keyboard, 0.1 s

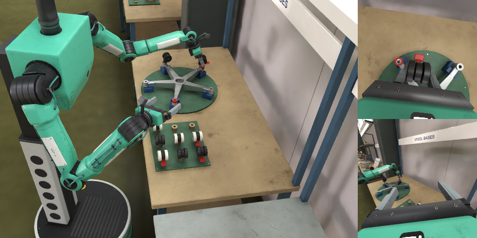R -22 895 1109, 57 7 82, 81 -19 -55, 110. L 181 1185 1876, 42 90 4, 10 0 -100, 45. Base. Camera 1329, 2 66 75, 100 -3 0

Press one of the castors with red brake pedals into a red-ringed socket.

L> d3 w8 x15
